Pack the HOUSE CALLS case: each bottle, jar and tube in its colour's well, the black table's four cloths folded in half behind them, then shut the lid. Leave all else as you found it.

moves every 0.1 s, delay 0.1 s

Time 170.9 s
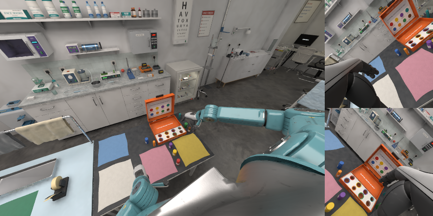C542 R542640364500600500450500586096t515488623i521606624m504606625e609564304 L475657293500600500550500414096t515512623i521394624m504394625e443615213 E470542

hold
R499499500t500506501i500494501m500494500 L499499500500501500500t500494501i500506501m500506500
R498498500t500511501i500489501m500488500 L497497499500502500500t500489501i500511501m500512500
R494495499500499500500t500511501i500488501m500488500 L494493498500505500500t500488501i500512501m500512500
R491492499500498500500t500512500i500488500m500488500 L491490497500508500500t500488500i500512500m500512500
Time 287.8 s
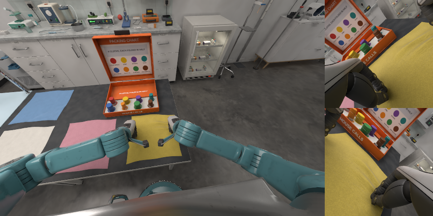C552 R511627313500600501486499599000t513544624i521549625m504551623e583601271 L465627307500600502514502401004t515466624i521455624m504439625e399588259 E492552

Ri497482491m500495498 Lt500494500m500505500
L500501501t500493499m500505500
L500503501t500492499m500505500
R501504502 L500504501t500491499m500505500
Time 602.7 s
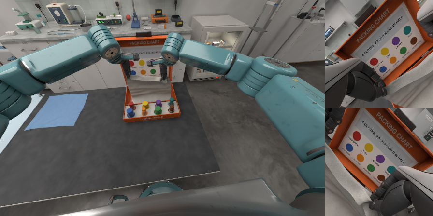C552 R501589375499600505486495599000t514533624i521545624m503545625e569546313 L456582368499600505514505401000t516456624i522442625m504449624e407541289 E492552

R499512512503500500500 L499512513503500500500
R498512512503500500500 L498512512503500501500
R498512512503500501500 L498512512503500501500
R499512512503500501500 L499512512503500500500
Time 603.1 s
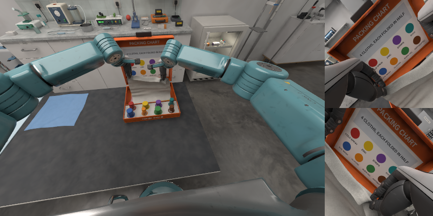C552 R500594381499600509486491599000t514533624i521545624m503545625e566549313 L455587373499600509514509401000t516456624i522442625m504449624e409544290 E492552

R499513511503500500500 L499513511503500500500
R498513511504500500500 L498513510503500500500
R498514510504500501500 L498514510503500501500
R499515508504500501500 L499515509504500501500
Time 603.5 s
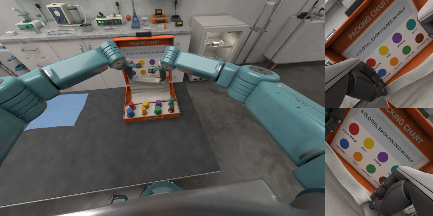C552 R500599386498599513486487598000t514533624i521545624m503545625e563552312 L455592378498599513514513402000t516456624i522442625m504449624e412547291 E492552

R499515507 L499515507
R499514504502500500500 L499513504502500500500
R500511502e498502500 L499511502
R500507501 L500508501
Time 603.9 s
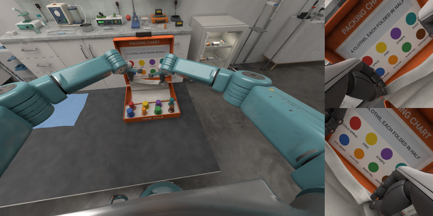C552 R499605389498599517486483598000t514533624i521545624m503545625e561556312 L454598381498599517513517402000t517456624i522442625m504449624e414551291 E492552

R500504501 L500505500
L500502500
hold
hold
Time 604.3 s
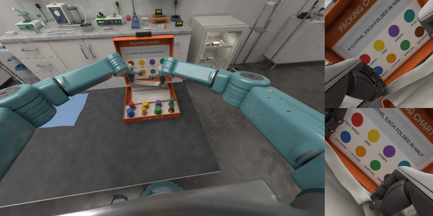C552 R499608389498598517486482597000t514533624i521545624m503545625e561556312 L454600382497598517513517402000t517456624i522442625m504449624e414552291 E492552

L500500500
hold
R500500499499500500500 L500501498
R500501497 L501502496499500500500
R500502495498500500500 L501503493498500499500
R501503493497500500500 L502504491497500499500e496498499
